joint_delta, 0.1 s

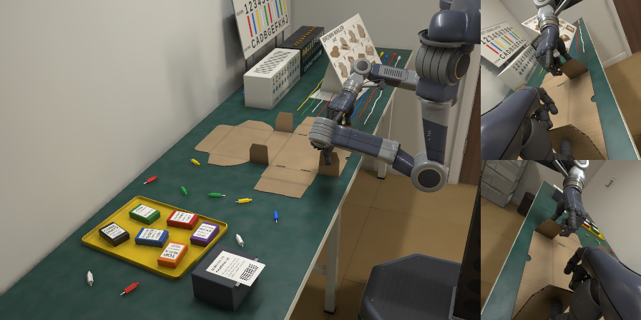R joints 69 19 -79 98 66 -78 -62, 394 -67 55, 2 26 -97, 23 94 26, 26, tips 17 20 106, 16 78 107, 6 43 74, -10 40 66, -21 39 60. L joints 65 5 -56 101 56 -92 -71, 387 107 53, 4 -27 -96, -31 91 -27, 28, tips 17 -18 106, 16 -78 107, 6 -44 74, -10 -40 66, -21 -39 59. Torso joints 591. Base. Camera -7 1482 858, 40 -77 -50, -90 -43 -5

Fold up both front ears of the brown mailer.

R487470485480475534489504t501495501i499500500m500501500l500500499 L484473490482474539487501t501502500i500500500m500501499r500500500l500500500 B500500500
